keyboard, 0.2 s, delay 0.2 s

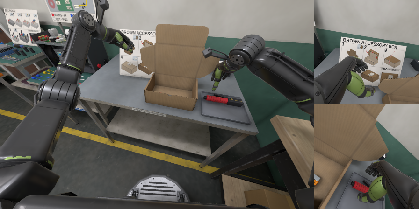R 285 316 433, 0 100 1, 34 -1 94, 68, tips 15 5 124, 21 89 125, 4 88 125, -12 89 121, -28 89 109. L -144 215 624, 70 71 6, 9 0 -100, 60, tips 15 -9 124, 21 -84 126, 4 -84 125, -12 -85 122, -27 -87 109. Base. Camera 445, 0 74 68, 100 0 0

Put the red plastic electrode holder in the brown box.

R> d35 f20 w3 L> x1
